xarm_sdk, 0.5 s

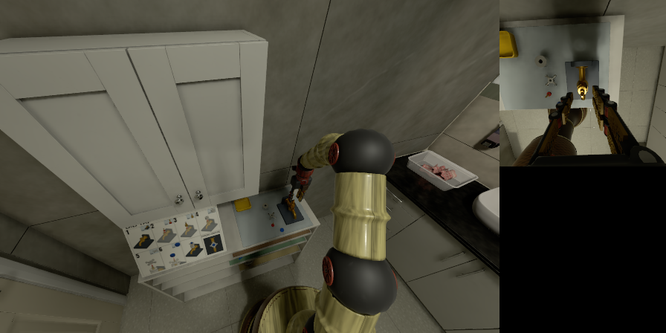R 602 -78 170, -1 1 -100, 28 -96 -1, 42. Camera 60 189 964, 71 -1 -70, -2 -100 0
arm.set_servo_cartesian([602.2, -77.6, 170.2, -179.4, 0.1, 16.1])
arm.set_gripper_position(271)

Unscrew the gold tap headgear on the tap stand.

arm.set_servo_cartesian([601.8, -77.0, 119.3, -179.8, 0.3, 16.1])
